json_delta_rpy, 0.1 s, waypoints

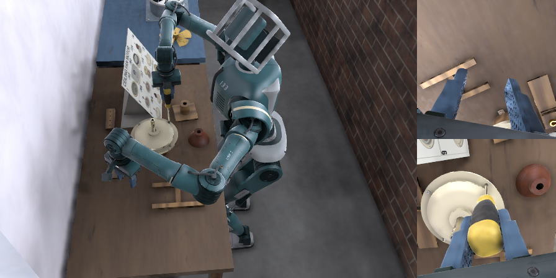R 343 -43 259, 1 0 -100, -98 -18 -1, 29. L 455 391 281, 0 -1 -100, 81 -58 1, 46. Base. Camera 221 1126 1371, -3 -64 -76, -100 1 3

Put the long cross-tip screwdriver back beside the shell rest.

{"right": {"position": {"x": 0.4, "y": 0.1, "z": -2.0}, "rotation": {"roll": 0.1, "pitch": 0.0, "yaw": 0.0}, "grip": 0.00}, "left": {"position": {"x": 0.2, "y": -0.5, "z": 0.4}}}
